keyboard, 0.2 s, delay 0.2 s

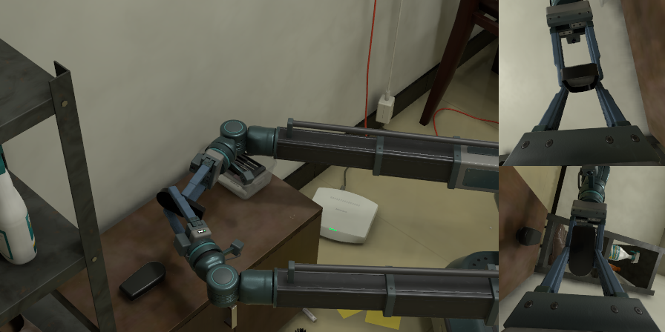R -127 1261 1195, -43 -3 -90, 19 -98 -5, 48. L -154 1255 1190, -48 -6 88, -21 98 -5, 52. Camera 1817, 1 69 72, 100 -1 0

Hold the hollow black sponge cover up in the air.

R> a1 x1 L> a2 s8 z6
